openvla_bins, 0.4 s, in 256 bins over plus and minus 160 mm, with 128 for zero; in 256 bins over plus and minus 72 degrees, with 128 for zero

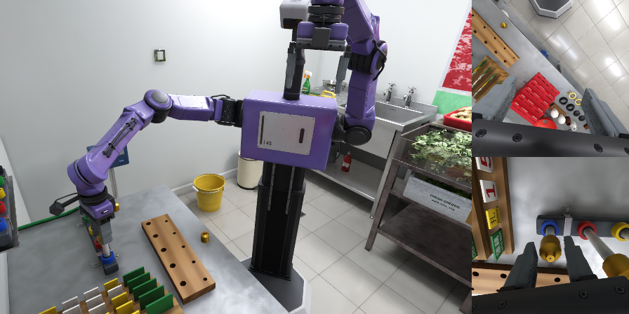R -381 223 798, -4 89 45, -77 -32 56, 39. L 171 -160 615, -4 89 44, 96 16 -23, 94. Base. Camera 704, 4 -89 -44

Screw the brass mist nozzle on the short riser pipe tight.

128 128 128 128 128 128 61 128 128 128 128 128 128 255 128 128 128
